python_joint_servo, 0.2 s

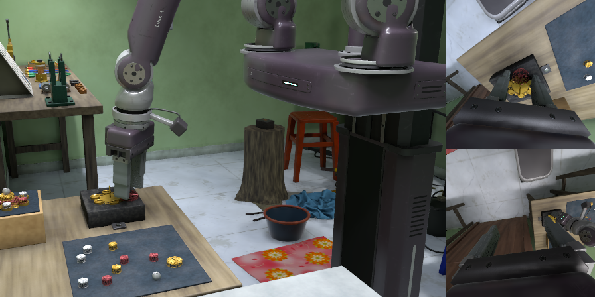R joints 5 -7 8 125 0 54 -5, 319 -212 1150, 0 0 -100, 0 100 0, 94. L joints -26 44 30 84 13 17 -28, 443 -14 857, 6 -11 -99, 66 75 -4, 45. Torso joints 768. Base. Camera 631 869 1180, -38 -88 -27, -92 40 0
right.servo_j([0.086, -0.117, 0.143, 2.181, 0.000, 0.935, -0.086])
right.gripper.move(0.094)
left.servo_j([-0.453, 0.771, 0.517, 1.458, 0.233, 0.298, -0.491])
left.gripper.move(0.045)
torso.move(0.768)
base.move(0.000, 0.000, 0.000)

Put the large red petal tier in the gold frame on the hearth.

left.servo_j([-0.448, 0.784, 0.527, 1.442, 0.271, 0.290, -0.537])
